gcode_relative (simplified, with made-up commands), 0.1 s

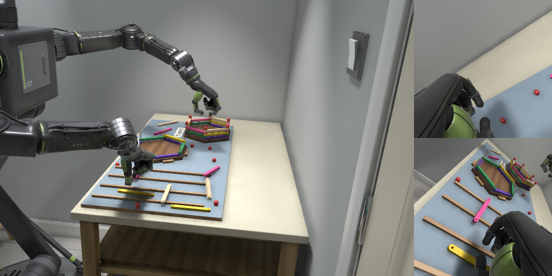R 458 -152 51, 0 7 -100, 6 100 7, 8, tips 17 31 107, 18 64 108, 7 44 74, -10 40 66, -22 39 60. L 621 242 150, 0 -8 -100, -100 -7 0, 8, tips 17 -30 107, 18 -64 108, 6 -44 74, -10 -40 66, -21 -39 60. Base. Camera 760 -1135 557, -9 94 -34, 99 11 5

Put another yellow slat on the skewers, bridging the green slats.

T1 G91 G1 X0.0 Y0.0 Z0.0 A0.0 B0.0 C0.0 S7.7
T2 G91 G1 X8.1 Y-1.0 Z-1.0 A-0.5 B0.0 C-4.1 S8.4
